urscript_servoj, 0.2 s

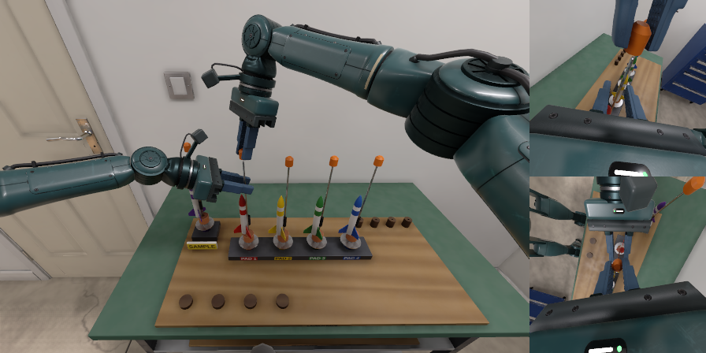R joints 108 1 -94 50 119 -94 111, 527 40 355, -12 21 -97, 87 50 0, 17. L joints 89 47 -98 99 139 -26 123, 525 40 266, 25 -87 -42, -96 -27 0, 25. Torso joints 411. Base. Head 0 35. Camera 117 -1 576, 82 -1 -57, -1 -100 0
servoj([1.8913, 0.0191, -1.6332, 0.8671, 2.0829, -1.6469, 1.9351]) # right
rq_move(216) # right
servoj([1.5532, 0.8251, -1.7154, 1.7273, 2.4181, -0.4601, 2.1432]) # left
rq_move(196) # left
set_torso([0.411])
set_base([0.000, 0.000, 0.0000])
set_head([-0.0084, 0.6108])

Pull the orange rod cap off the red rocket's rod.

servoj([1.9048, 0.0088, -1.6236, 0.8427, 2.0863, -1.6688, 1.9301]) # right
rq_move(255) # right
servoj([1.5563, 0.8510, -1.7072, 1.7395, 2.4211, -0.4771, 2.1397]) # left
